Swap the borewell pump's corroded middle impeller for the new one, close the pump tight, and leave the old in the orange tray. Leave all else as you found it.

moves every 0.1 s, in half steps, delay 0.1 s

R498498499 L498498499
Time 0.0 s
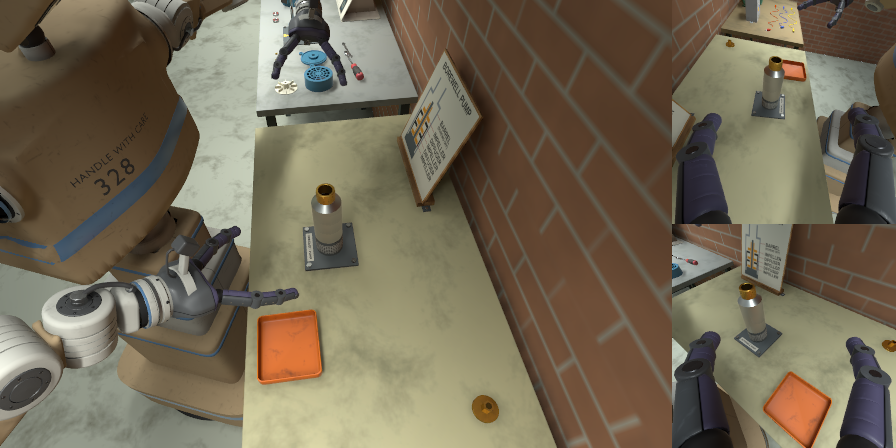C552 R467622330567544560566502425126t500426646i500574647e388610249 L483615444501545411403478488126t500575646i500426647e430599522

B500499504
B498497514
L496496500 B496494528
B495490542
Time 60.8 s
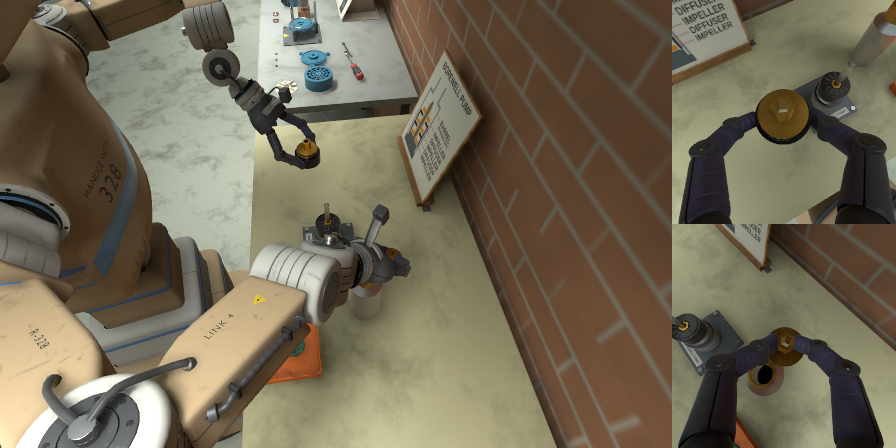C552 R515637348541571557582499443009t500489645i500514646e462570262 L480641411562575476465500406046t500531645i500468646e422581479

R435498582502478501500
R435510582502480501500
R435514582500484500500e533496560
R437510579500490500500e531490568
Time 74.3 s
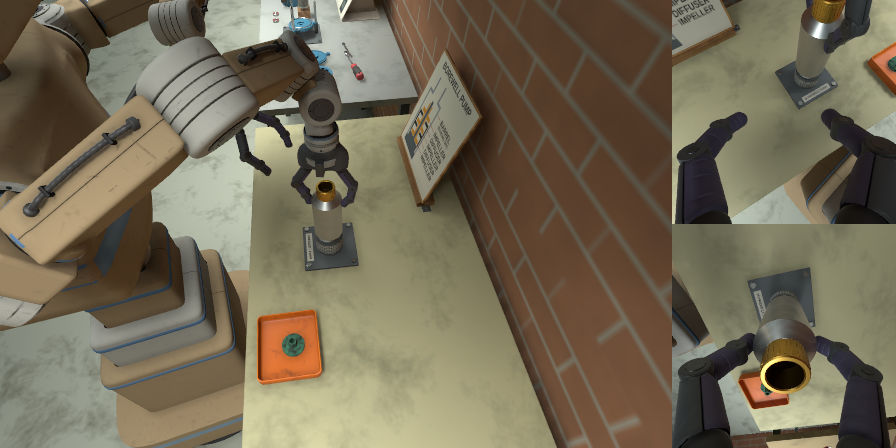C552 R491647381500600499599500486054t500465645i500536646e463556336 L464640409559576474460499409076t500547645i500454646e421576479

hold
hold
R499498497500522500500
R499498497500550500500
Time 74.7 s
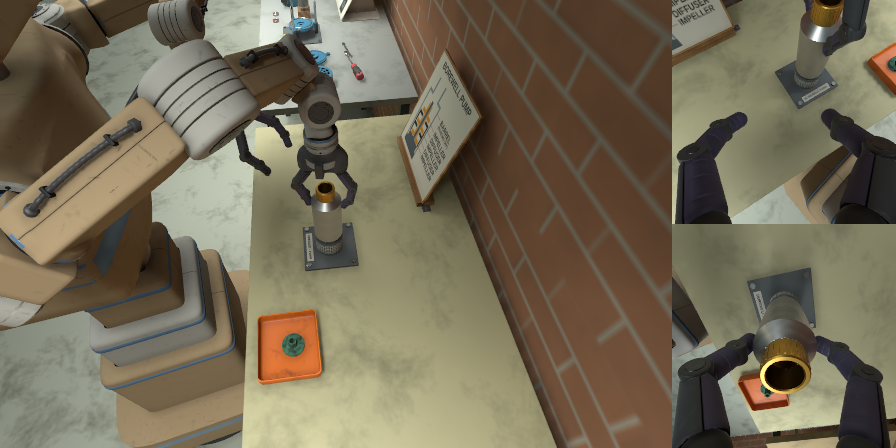C552 R491647381500600499599500484054t500466645i500536646e463556336 L464640409559576474460499409076t500547645i500454646e421576479

R498498496500578500500
R498498496500600500500
R498498496500608500500
R498498496500612500500
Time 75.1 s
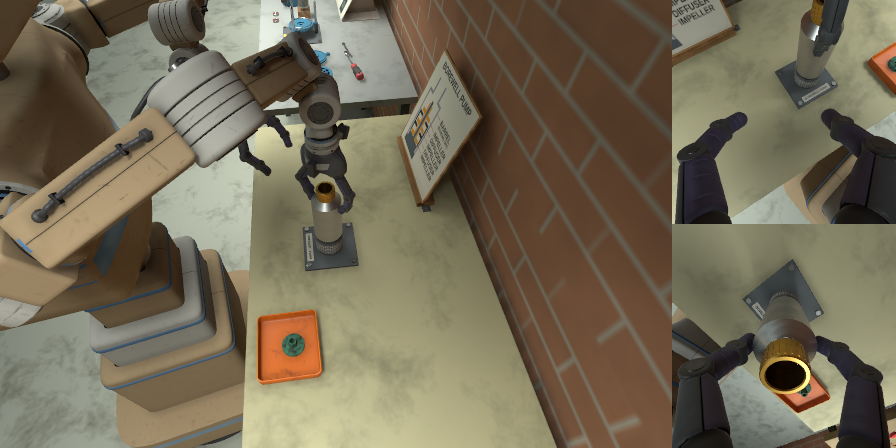C552 R491647382499600499573500431054t500466645i500536646e465560335 L464640409559576474460499409076t500547645i500454646e421576479

R497498498500614500500
R497498498500612500500e504512500
R495498497500614500500e503506499
R495498497500614500500e501502498
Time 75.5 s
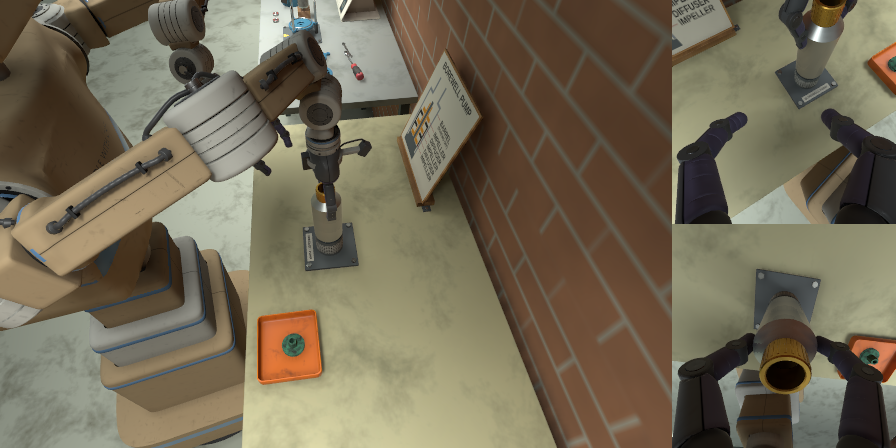C552 R491647381499600500499500400054t500466645i500536646e467563334 L464639409559576474460499409076t500547645i500454646e421576479

R495498497500612500500e501502498
R494498499500610500500e500502500
R494498499502610501500e503506499
R496498500502612501500e502504501
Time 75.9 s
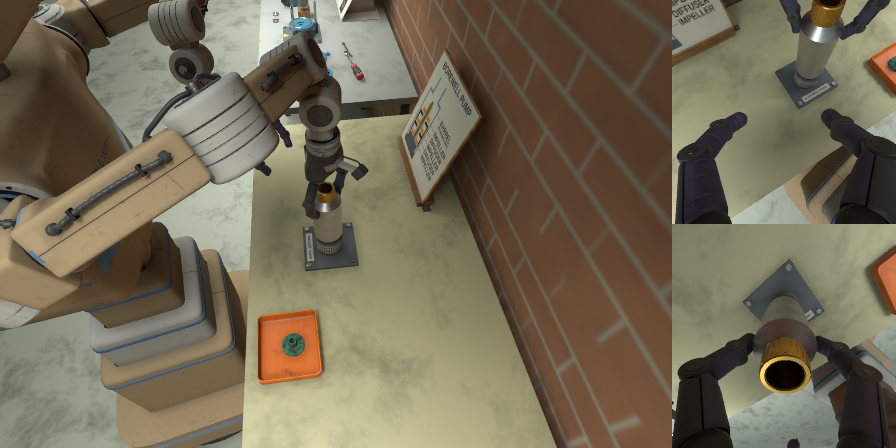C552 R491647381499600501426500432054t500466645i500536646e468563333 L464640409559576474460499409076t500547645i500454646e421576479

R494498501500612500500e499500502
R494498501500612500500e500504504
R494498501500612500500e501506503
R494498501502614501500e499502506
